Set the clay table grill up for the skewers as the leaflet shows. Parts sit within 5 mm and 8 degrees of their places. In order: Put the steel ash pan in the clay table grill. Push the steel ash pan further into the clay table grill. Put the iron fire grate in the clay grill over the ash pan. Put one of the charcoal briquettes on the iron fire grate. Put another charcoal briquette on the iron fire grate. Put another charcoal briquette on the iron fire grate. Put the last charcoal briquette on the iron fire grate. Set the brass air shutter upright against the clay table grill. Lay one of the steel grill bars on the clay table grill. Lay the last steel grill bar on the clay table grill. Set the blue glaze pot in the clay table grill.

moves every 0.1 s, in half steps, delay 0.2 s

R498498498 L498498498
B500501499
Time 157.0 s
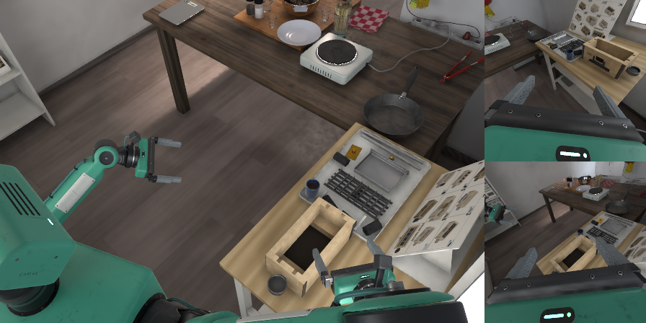C551 R545708354483540590598501518110e533600274 L440748448589543515506521402110e326762384

B501504495
B502508491
B502512486
B503516481
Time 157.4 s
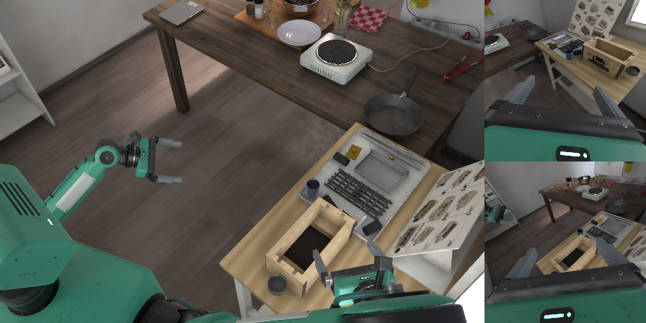C551 R545708353484540591599501517110e531600273 L441748448589543514505521402110e326762386

B504520476
B505523472
B506527468
B507531463
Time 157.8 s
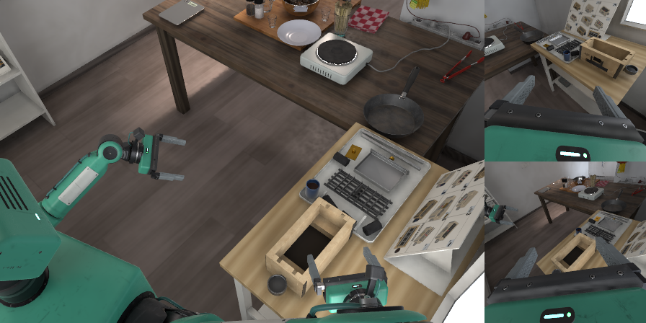C551 R541708348490540591599501510110e522600270 L443748450590543508498521402110e325762395

B508535458
B509538454
B510542450
B510544447
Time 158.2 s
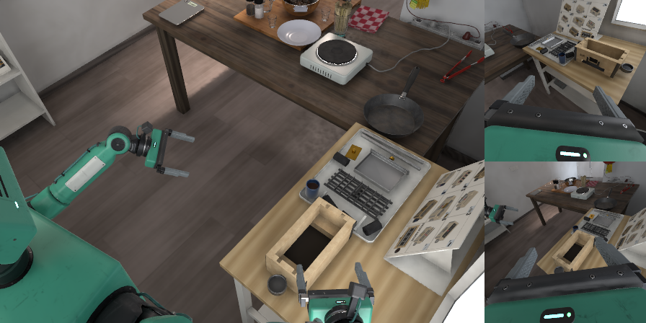C551 R534708340501540592600501498110e506600265 L449748453590543497487521403110e325762413

B511548442
B512551438
B514555434
B514556432
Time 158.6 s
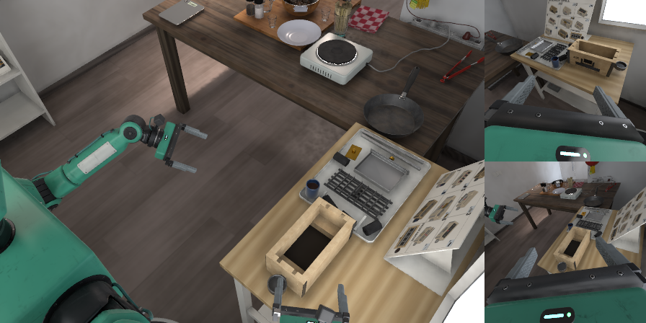C551 R522708330517540590598501482110e482600261 L458748456589543482471521407110e329762437

B515559428
B515561427
B516563425
B517566420
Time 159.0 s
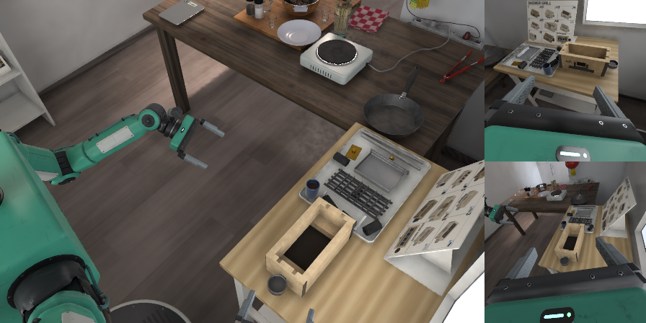C551 R506708322535540585592501462110e453600262 L469748458583543464452521415110e339762466

B518566419
B518568417
B519571415
B519572413
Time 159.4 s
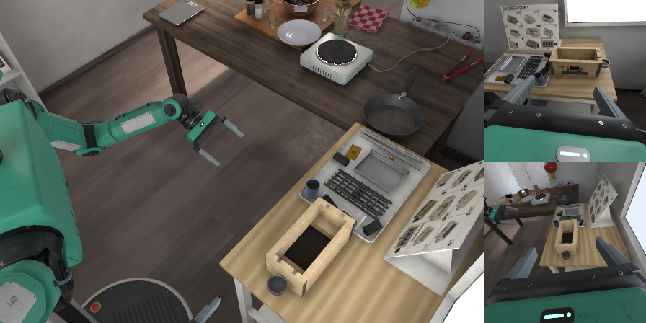C551 R486708316554540574581501441110e420600270 L482748457572543446433521428110e358762495

B520572412
B520573412
B520574410
B520574410
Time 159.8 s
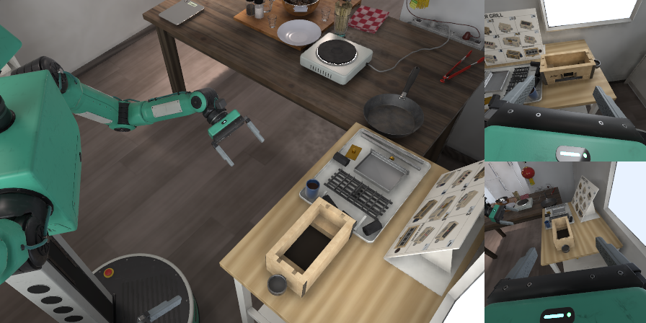C551 R463708315571540558563501422110e388600288 L495747452556543429417521448110e385762521

B520574410
B520573411
B520574409
B520573411
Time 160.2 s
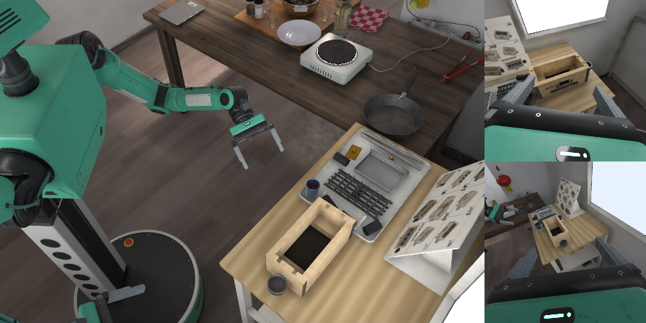C551 R440708321584540538540501409110e360600313 L507748445535543417407521471110e419762540

B519572413
B519572413
B519571414
B519570415
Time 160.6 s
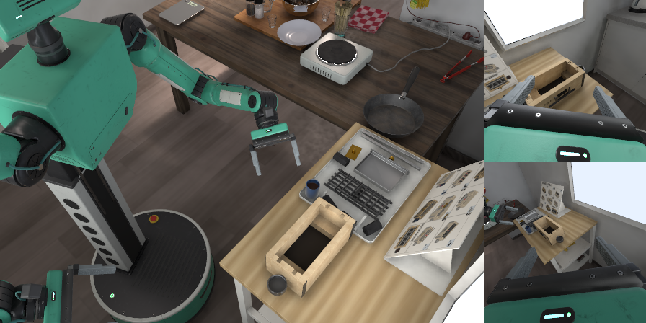C551 R420708331591540515516501401110e341600345 L517748434513543410402521496110e456762549

B518568417
B517567419
B517565422
B517563424
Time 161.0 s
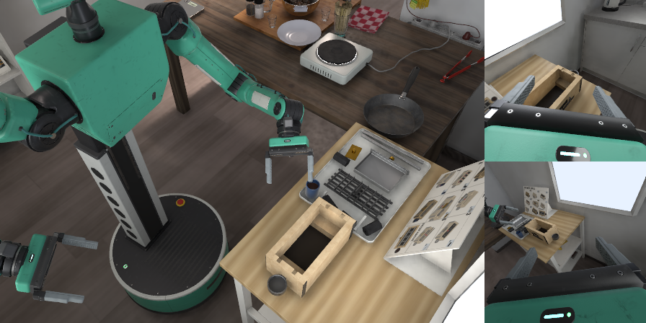C551 R405708346591540492491501400110e331600378 L523748422491543410404521520110e491762548

B515559428
B514557431
B514555433
B513553437
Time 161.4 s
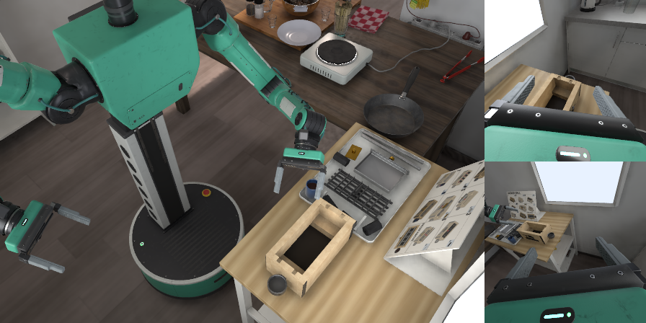C551 R394708362588540473470501405110e329600409 L526748411471543414411521540110e522762541

B512549441
B511547443
B510543447
B509540452
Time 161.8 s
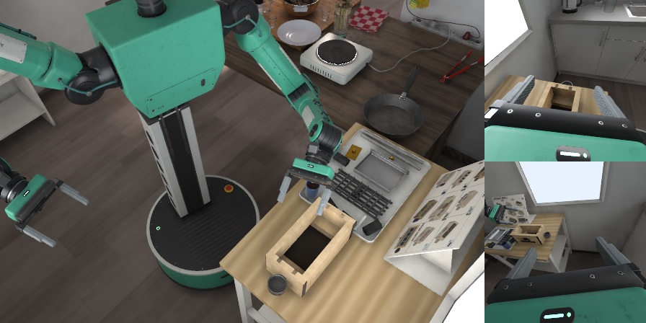C551 R388708376581540458454501411110e332600434 L526748401457543421419521555110e546762529

B509537456
B508534460
B506529465
B505526469
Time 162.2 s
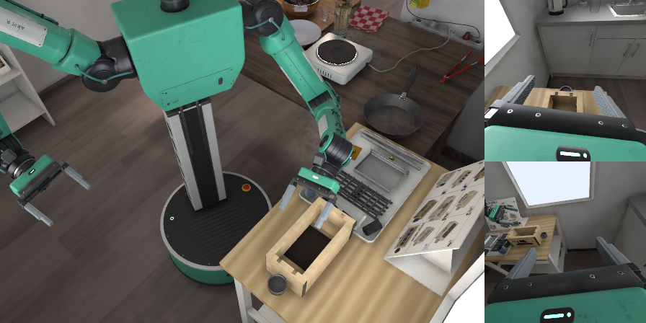C551 R385708387575540447442501418110e338600453 L526748394447543427427521566110e562762518

B505522473
B504518478
B503514483
B502510488
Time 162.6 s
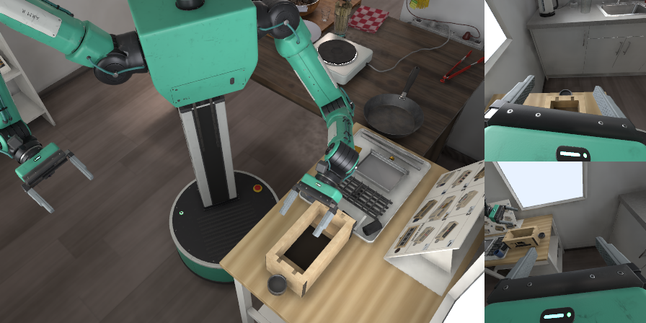C551 R384708395571540441436501423110e342600463 L525748389441543432433521571110e571762511

B501506492
hold
hold
hold
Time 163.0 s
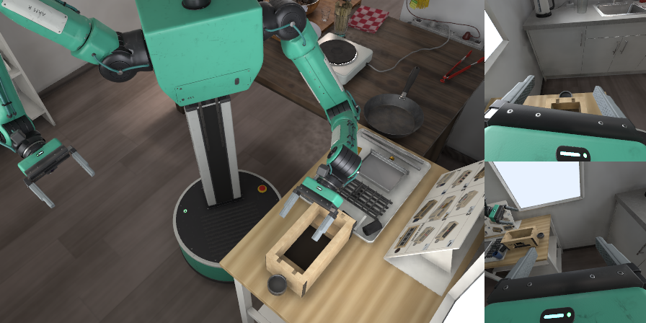C551 R384708397569540440434501425110e343600467 L524748388439543433435521573110e574762508

hold
hold
hold
hold
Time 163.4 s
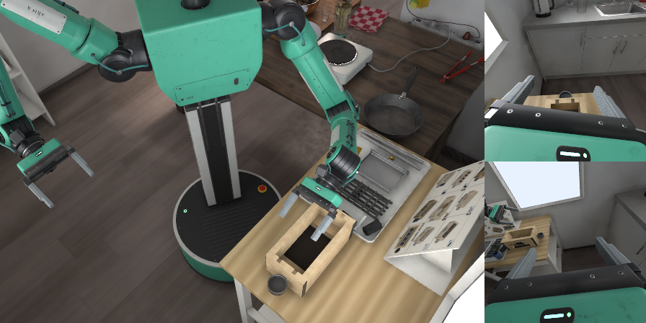C551 R383708397569540440434501425110e343600467 L524748388439543433435521573110e573762508

L502500506500502500460
L516506522502510498460
L535516541504520496460
L553524565504526494460
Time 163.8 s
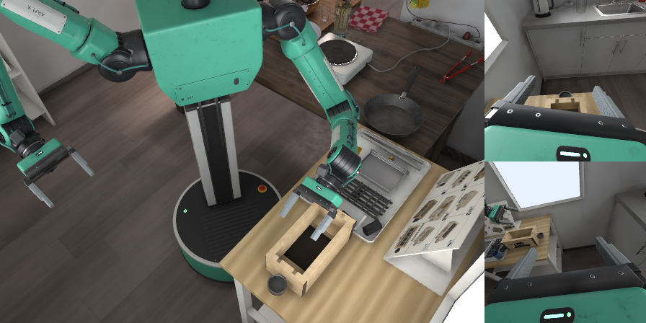C551 R383708397569540440434501425110e343600467 L525748390437544435437521575085e575761509

L568532581504530494471
L574536589504532492500
L576536589504534492500
L574536589506534492500
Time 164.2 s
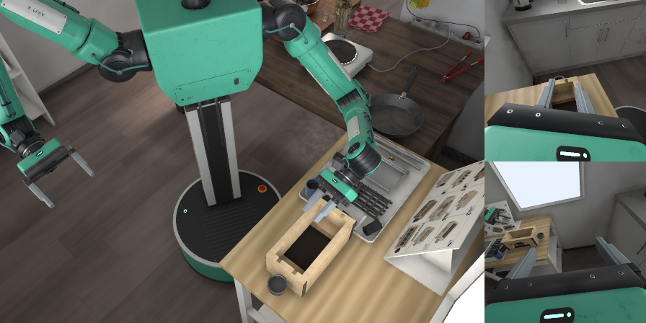C551 R384708397569540440434501425110e343600467 L538755404428548450455522586038e586755520

L572536587506532494500
L574536587506532494500
L574536587506532492500
L576536587506534492500
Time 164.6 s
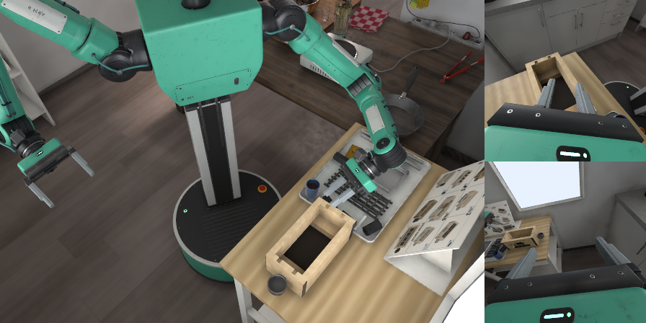C551 R384708397569540440434501425110e343600467 L554762422421553470477520595038e594747531

L576538589506534492500
L576538589506532492500
L576538589506532492500
L576540589506534492500
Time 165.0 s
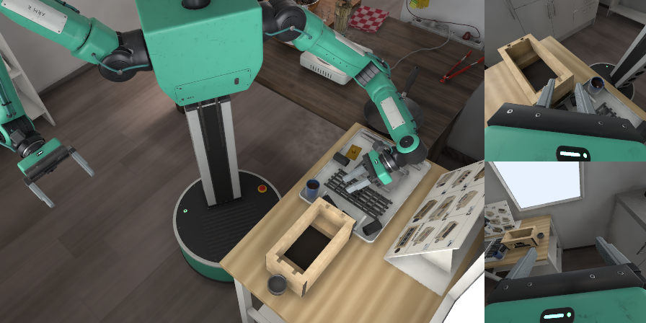C551 R384708397569540440434501425110e343600467 L570770440419559491501518598038e601739537

L576540587506534492500
L576540587508532492500e528454509
L578540588506532490500e536440507
L580540588506534490500e534442503
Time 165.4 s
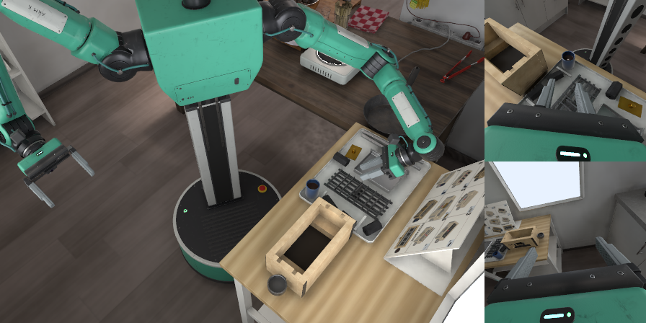C551 R384708397569540440434501425110e343600467 L587778457423562511525513596038e606731540

L578540586506534492500e526452497
L578540586506532492500e522460496
L578542584506532490500e514474496
L572542581506532492500
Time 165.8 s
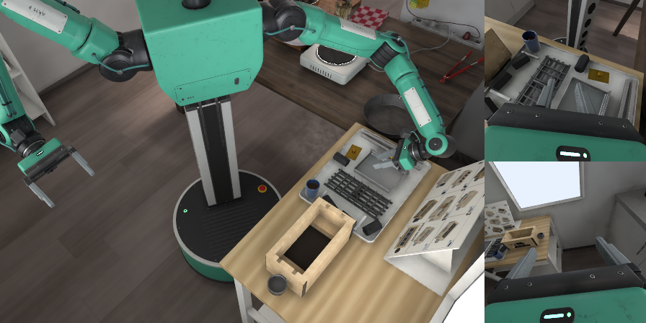C551 R384708397569540440434501425110e343600467 L604787475431566531547508588038e612720541

L567542575506532492500
L555538559504528492500
L539534541504524492500
L518520524502516494500
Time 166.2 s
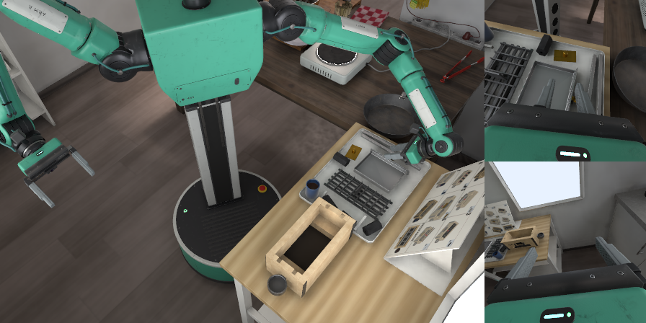C551 R384708397569540440434501425110e344600467 L619796490443568547565502576038e613719540

hold
hold
hold
hold
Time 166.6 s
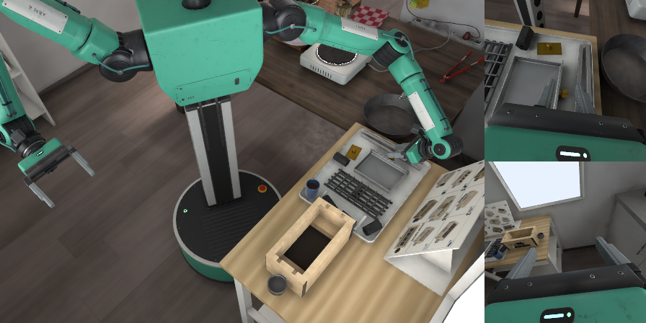C551 R384708397569540440434501425110e344600467 L621798493448568551571500571038e612719539

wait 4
L496518502500498500500
L496538502502498500500
L496540502502498500500
L498532500
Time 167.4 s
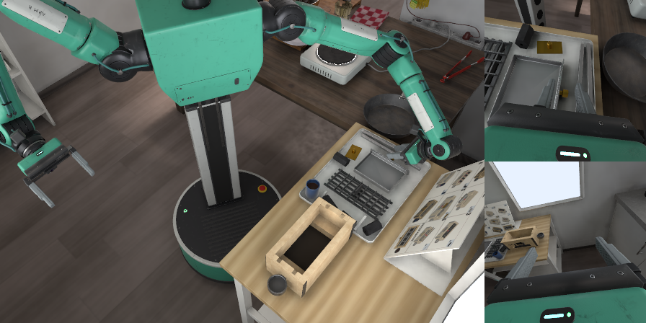C551 R384708397569540440434501425110e344600467 L621802493448568551570500571038e611722538

L498524500
L498518502
L498510502
L500506502
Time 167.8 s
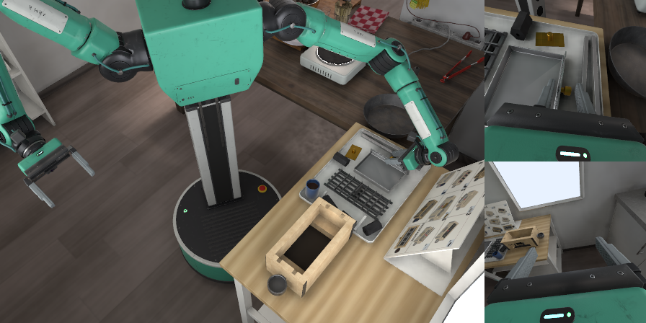C551 R384708397569540440434501425110e344600467 L621808493447568551570499572038e610726536

L500502500
hold
L498500502
hold
